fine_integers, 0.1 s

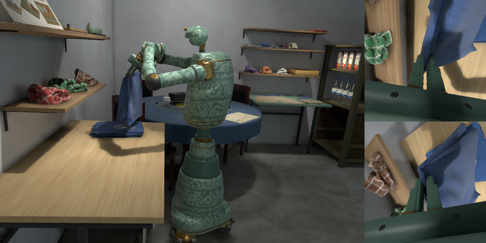R 460 -124 1211, 60 -11 -79, -77 16 -61, 7. L 510 99 1212, 60 -13 -79, -77 15 -61, 7. Base. Camera 246 1854 1397, -5 -96 -26, -100 4 5
45982,-12434,121067,-16628,20408,-6894,701,51022,9922,121248,-16735,20441,-7102,705,0,0,0

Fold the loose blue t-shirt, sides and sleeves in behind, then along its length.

45914,-12346,121109,-16610,20412,-6911,552,50961,10042,121283,-16715,20445,-7117,501,-300,719,-83
